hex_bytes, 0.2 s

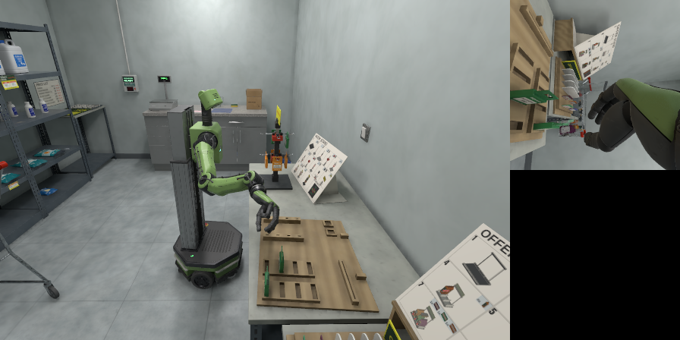R 37 556 728, -27 55 -79, 79 -35 -51, 22, tips 15 28 124, 24 66 125, 7 65 126, -10 40 66. Base. Camera 1579, 0 42 91, 100 -1 0

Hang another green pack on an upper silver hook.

8B78517C972171C6A2C56800800800800800800800800800800800800800800800
